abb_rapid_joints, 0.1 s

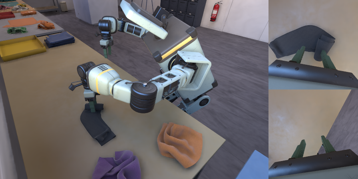R joints 134 45 -79 113 103 -103 -84, 469 -200 134, 1 0 -100, -45 -89 -1, 54. L joints 134 41 -95 93 -88 95 46, 570 251 54, 1 11 -99, -8 -99 -11, 55. Torso joints 281. Base. Camera 461 872 626, -14 -78 -61, -98 17 0
T_ROB_R: MoveAbsJ [134.3,45.3,-79.2,112.5,102.6,-103.2,-83.7], vmax, fine, tool0;
T_ROB_R: g_MoveTo 54.3;
T_ROB_L: MoveAbsJ [133.6,41.2,-95.1,92.7,-87.9,95.0,46.5], vmax, fine, tool0;
T_ROB_L: g_MoveTo 55.4;
Set_torso [281.0];
Set_base [0.0,0.0,0.0];

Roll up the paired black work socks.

T_ROB_L: MoveAbsJ [135.2,38.9,-95.5,92.2,-88.1,98.0,49.0], vmax, fine, tool0;
Set_base [0.1,-0.1,0.0];
